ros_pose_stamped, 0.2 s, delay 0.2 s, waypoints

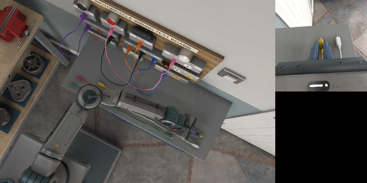R 527 -517 37, 0 -75 -66, -100 0 0, 11. Base. Camera 398 -256 1335, 14 7 -99, 45 -89 0
pose: {position: {x: 0.5273, y: -0.5172, z: 0.0365}, orientation: {x: 0.644, y: -0.643, z: 0.293, w: 0.293}}
gripper: {position: 0.0113}
base: {forward: 0.0000, left: 0.0000, turn_left: 0.000}

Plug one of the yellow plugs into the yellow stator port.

pose: {position: {x: 0.5245, y: -0.5176, z: 0.0732}, orientation: {x: 0.685, y: -0.600, z: 0.312, w: 0.274}}
gripper: {position: 0.0003}
base: {forward: -0.0001, left: 0.0000, turn_left: 0.001}
